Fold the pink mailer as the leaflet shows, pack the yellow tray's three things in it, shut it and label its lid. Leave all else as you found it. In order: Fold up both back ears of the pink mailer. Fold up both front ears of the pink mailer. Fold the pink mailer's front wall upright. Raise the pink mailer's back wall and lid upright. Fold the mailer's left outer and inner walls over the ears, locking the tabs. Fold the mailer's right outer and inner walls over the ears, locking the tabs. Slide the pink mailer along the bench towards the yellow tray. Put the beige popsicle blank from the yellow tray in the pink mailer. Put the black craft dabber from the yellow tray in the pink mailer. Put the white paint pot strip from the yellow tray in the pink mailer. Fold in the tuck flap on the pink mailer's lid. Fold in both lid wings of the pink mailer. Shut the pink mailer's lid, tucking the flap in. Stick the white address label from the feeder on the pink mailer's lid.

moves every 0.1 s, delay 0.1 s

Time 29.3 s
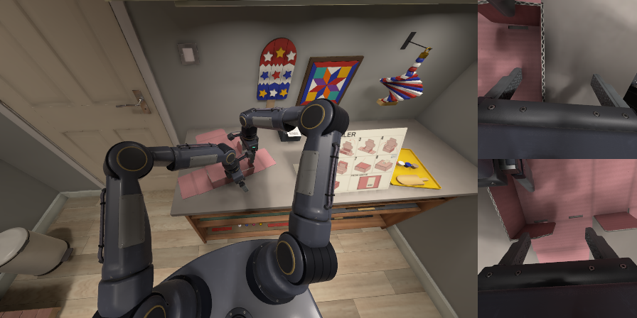C550 R511657386500600499462501593086e553561332 L503669361531595506536495407110e431580311 E482550

L486506530e499523509
L492513519
R501501498501500500500 L497517507
R502491495499500500500 L499513501
R501482498497500500500
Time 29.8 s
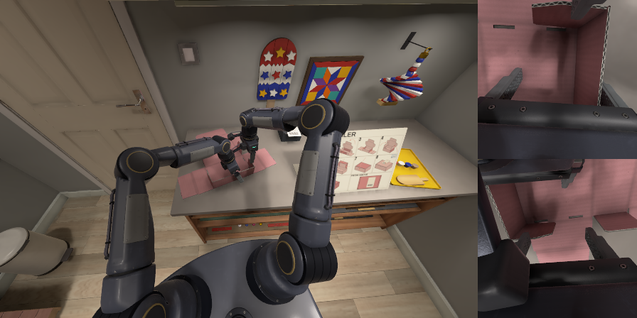C550 R512656386501600499462501593086e553560332 L499672371531595507536496407108e431586314 E482550

R494484517496500501500
R486493537496500503500
R483500546495500504500
R483501545496500504500
R486504535497500503500
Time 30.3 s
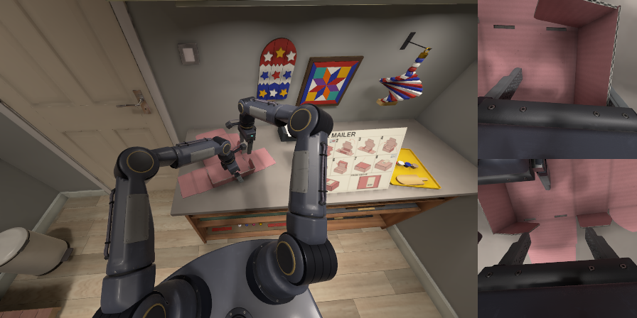C550 R506651403496599489462508592086e544575342 L499672371530595509536498407109e432585314 E482550

R491506524499500502500
R496505513500500501500
hold
hold
hold
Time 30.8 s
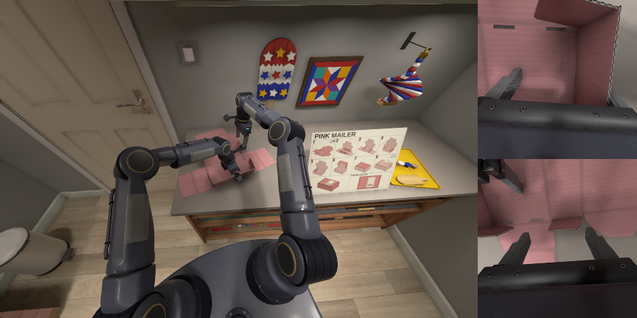C550 R503653410494599488461509592086e538584346 L499672371530595510536498407109e432585313 E482550

R496510504500498500500
R492522507500496500500
R493529505
R499525501 L500511497496500499494
R504516493 L499511498
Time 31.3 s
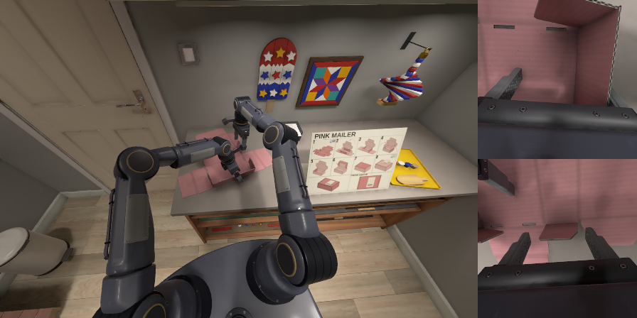C550 R501663412494599487458509590086e535592348 L499672371530595510536498407109e432585313 E482550

R506507486 L499511499496501499488
R506497486 L499511500
R506493488500499499500 L499511499495500499485
R506489485500499498500 L499511498
R507487482500500497500 L499511498495501499493
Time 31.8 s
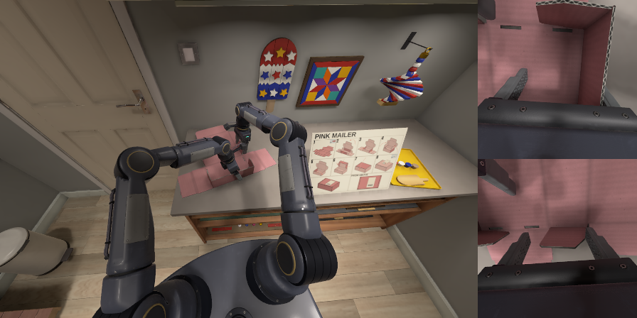C550 R503663407494599490458507590088e541582345 L498672372530595510536498407091e432586313 E482550

R509487478499500496500 L499511499
R510488475499500495500 L499511500
R512491470499500495500 L499511501
R513496467499500495500 L498511502
R514502469502500497500
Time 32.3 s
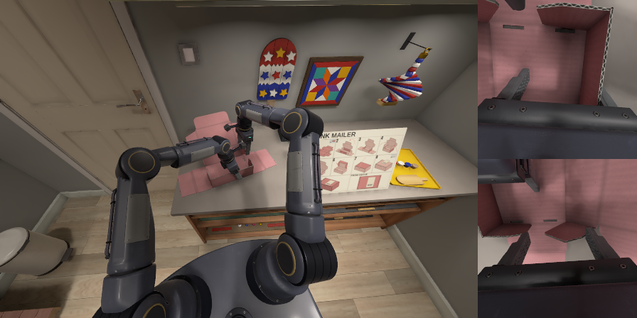C550 R508655396501600495458505591087e547568338 L498673373530595509536498407086e432587315 E482550

R512507472505500500487
R509509481503500501500
R505508490500500500479 L500511500496500499524
R502508496 L500511498
R501508499 L501511495
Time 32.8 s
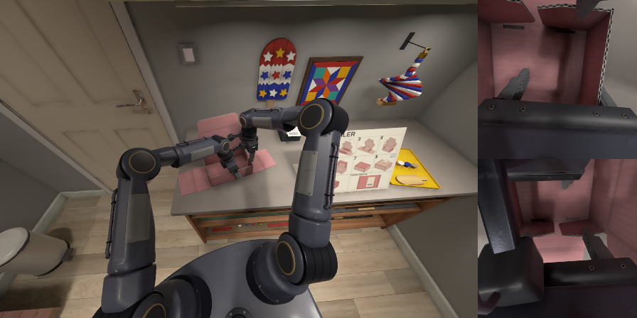C550 R511657387500600502458498591066e552561332 L498672374530595509536498407086e432587314 E482550

R501508499 L502511491
L502509492
L499499497497499500500
L495485498496499500500
R501508500499500500500 L483467499497497502500
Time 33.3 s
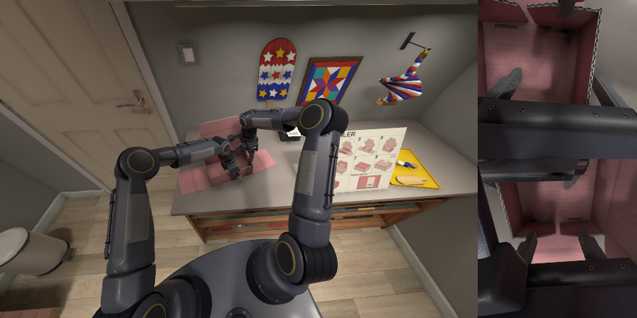C550 R511657387500600501458499591065e552560331 L498670371530595507536496407110e431584313 E482550

L471455499498494504500
R501508499 L460455496497489505500
L453464491496483506460e480471479
L448480483494475507460
L444493476493467508460
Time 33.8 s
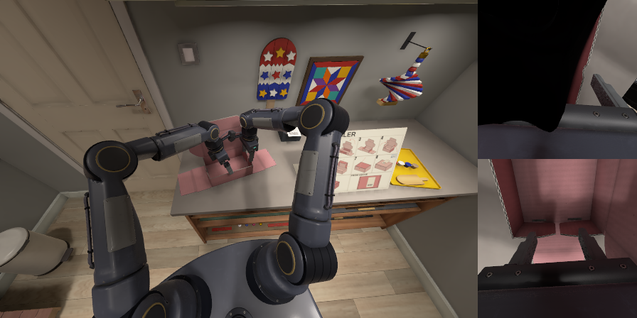C550 R511657387499600501458499591065e552560332 L479651368520598508555495417110e422568302 E482550

L443501472493464508500
L444503472493464507460
L444506473493464507460
L444511476493464506460
L446521480493464504460
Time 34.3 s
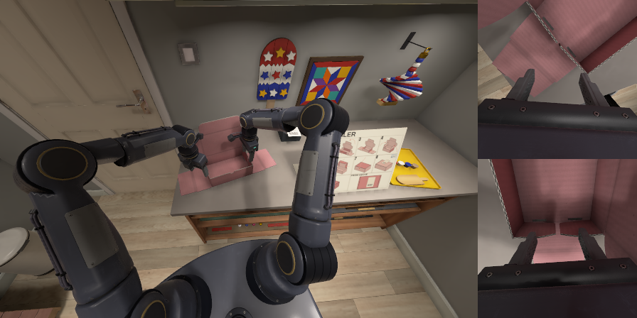C550 R511657387499600501458499591065e552560332 L445654353502600502597498477063e416557290 E482550

L449529484494465502460e484507498
L453534487495467501460
L461533491496472500465
L477529495497483500500
L491523498499493500500
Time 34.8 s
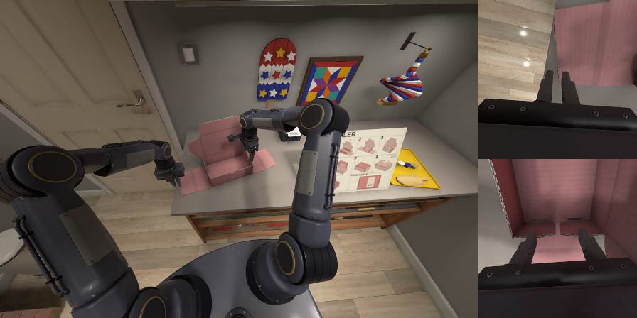C550 R511658387500600501458499591065e553560332 L424669347502600494596499529000e409563291 E482550

L499512500500498500500
L500504500
hold
hold
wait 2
L498500507500502500500
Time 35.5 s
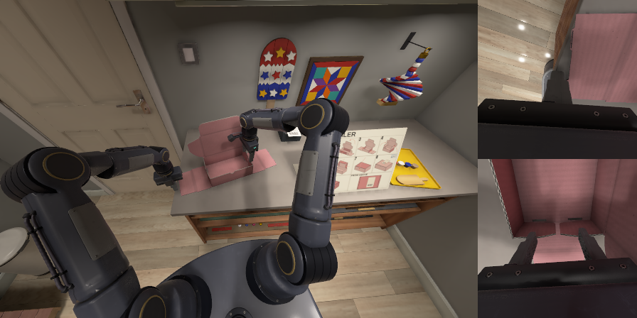C550 R511658387500600501458499591065e553560332 L423674347503600493595499532000e408565292 E482550

L496501513500505500500
L499501510
L503500504
L506500502
L506500502502500501500
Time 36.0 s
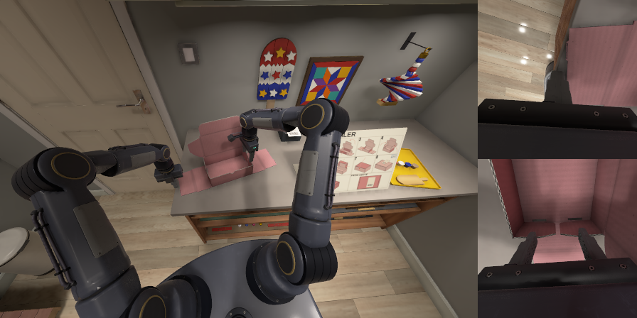C550 R511658387500600501458499591065e553560332 L423674351502600493596500528000e409567295 E482550

L505499502510499504500
L504497501520498508500
L504496501525497510500
L504494501526496509500
L505492500519491503500
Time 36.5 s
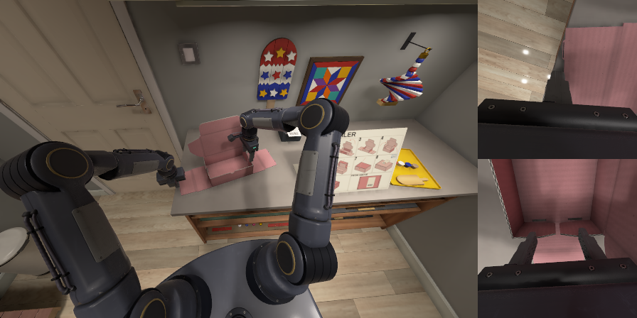C550 R512657387500600501458499591065e553561332 L424673352489597521595503532000e422555290 E482550

L506490500511486497500
L507484501504489496500
L510476503500497498500
L514469505498501499500
L518466507498502499500
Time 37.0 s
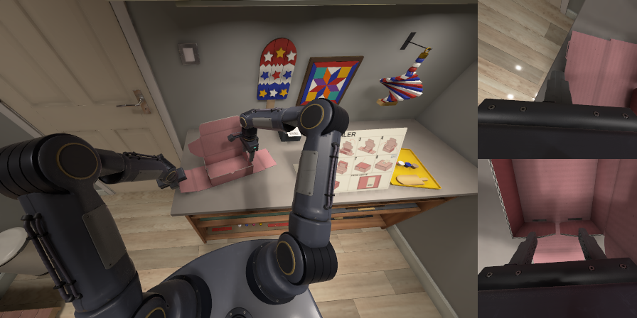C550 R512658387500600501458499591065e553561332 L426665352486594531589498545000e426548284 E482550

L524464510498502498500e494493488
L529464511498501498500e499495493
L533466513497500498500
L536470515497501498500
L534481519496504499500
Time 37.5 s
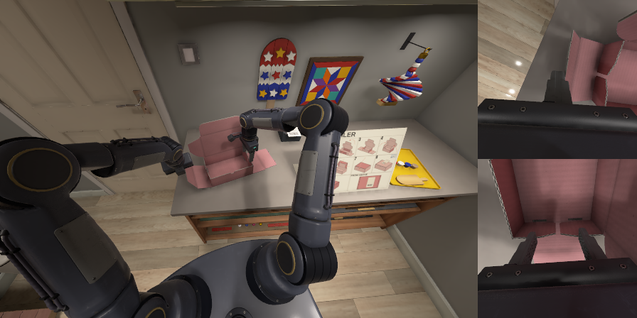C550 R511658387500600501458499591065e552561332 L440647357489596527590498544000e427546281 E482550

L528493522495506500500
L524505523497505500500
L522514521499502500522
L521514516
L520510511501500500540
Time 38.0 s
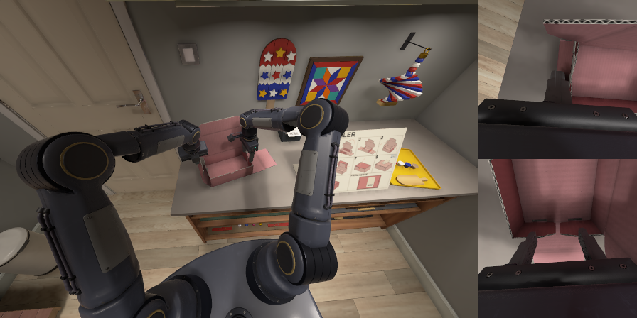C550 R511658387500600501459499591065e552561332 L453647368491597522593501538000e434554293 E482550

L516508507501500500539
L512510504501500500523
L509512503
L507514502
L505518503504500501500
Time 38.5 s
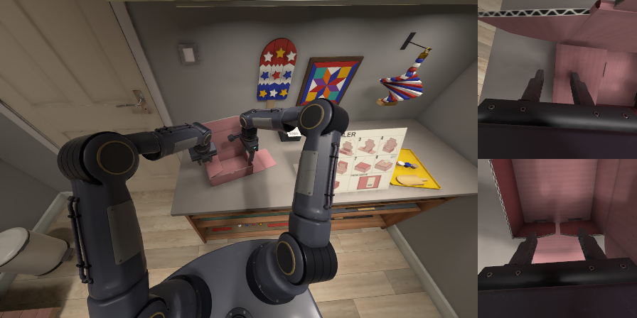C550 R511658387500600501459499591065e552561332 L460653372490597523593501538040e438557297 E482550

L503522505509500503500
L501524506512500505500
L500525506514500506500
L498525505514500506500
L497524504513500505500
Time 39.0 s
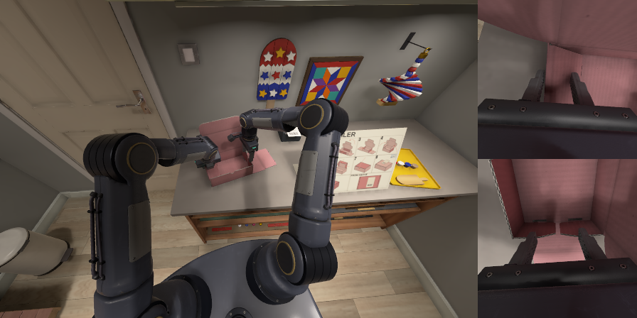C550 R511658387500600501458499591065e552561332 L461665375483590540593500538040e452558299 E482550

L498516502509500503500
L498509499503500501471e514505501
L496503498e500502501
L493501497500500501460e496499500
L492498496e496497499
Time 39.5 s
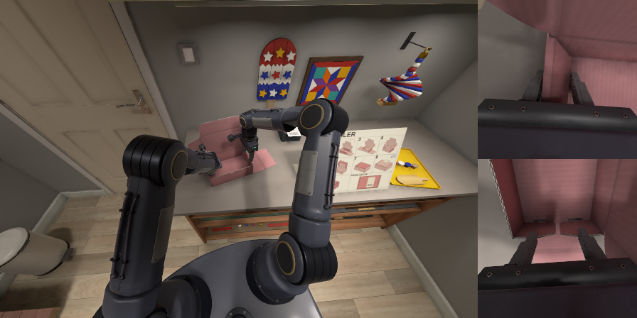C550 R511657387500600501458499591065e552561332 L460670376480585549593500537038e460560299 E482550

L491497496e496496498
L493498497e498498499
hold
hold
L499499499
